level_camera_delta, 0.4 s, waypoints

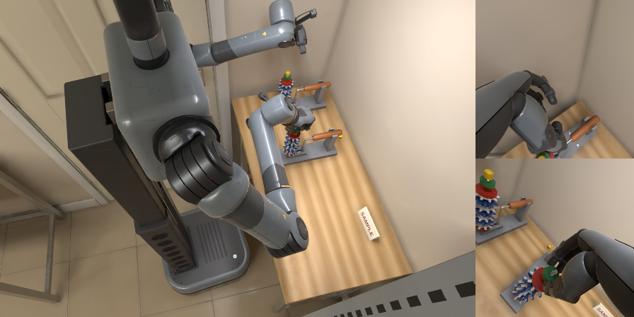R 183 912 630, -1 100 4, 88 -1 47, 25, tips 16 26 124, 25 69 125, 6 67 125, -13 42 57. L 227 830 922, 44 87 -23, -4 -23 -97, 17, tips 17 -23 108, 26 -69 109, 6 -44 75, -13 -40 66. Base. Camera 1129, -1 87 49, 100 2 0

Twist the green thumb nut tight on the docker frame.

R500501497501395496506t500497500i500503499m500504500r500499501 L500500498500500500501t500500500i501500500m500500500r500500500 B500500500
